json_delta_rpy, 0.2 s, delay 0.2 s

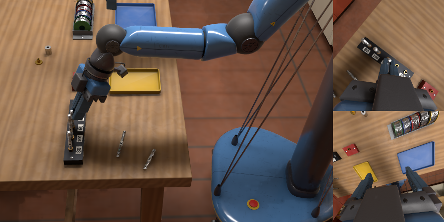R 631 4 191, 0 0 -100, 0 -100 0, 94. L 669 373 66, 38 26 -89, 58 -81 1, 7. Camera 420 1193 925, 2 -71 -71, -99 -8 6

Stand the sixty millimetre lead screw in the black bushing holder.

{"left": {"position": {"x": 0.2, "y": -0.1, "z": -3.8}, "grip": 0.00}}
